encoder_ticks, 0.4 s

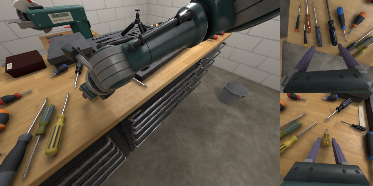R joints 50 29 -92 90 6 -52 -101, 442 -75 30, 69 16 -71, 22 -97 0, 38. L joints 54 53 -53 86 68 -91 -130, 388 298 124, 8 -3 -100, 42 -91 6, 80. Torso joints 741. Camera 157 -53 283, 48 -44 -76, -68 -74 0
2620,2378,1005,3077,2118,1451,901,38,2663,2649,1450,3029,2823,1014,573,80,741

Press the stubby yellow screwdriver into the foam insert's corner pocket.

2613,2373,1004,3065,2109,1459,905,20,2663,2649,1451,3028,2824,1014,573,80,741
